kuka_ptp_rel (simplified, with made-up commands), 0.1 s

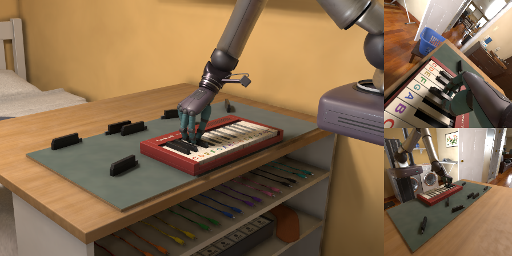R joints -31 52 -22 104 -95 -53 36, 465 222 56, 3 3 -100, 0 100 3, 10, tips 15 35 124, 24 60 126, 6 60 126, -10 43 56, -22 42 51. Torso joints 727. Base. Camera -355 1107 496, 65 -69 -32, -72 -69 3

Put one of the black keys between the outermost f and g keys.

GRIP(17.2)
